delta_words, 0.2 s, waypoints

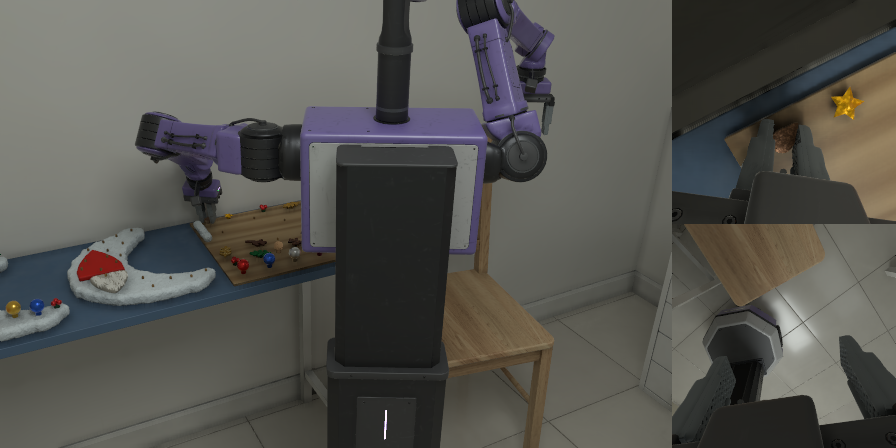R 465 584 1698, 0 100 0, 100 0 -2, 94. L -356 901 1840, 5 96 27, 98 0 -17, 19. Base. Camera 927, 0 45 89, 100 -1 0

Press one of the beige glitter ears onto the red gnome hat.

R right 0 L right 0 close 19
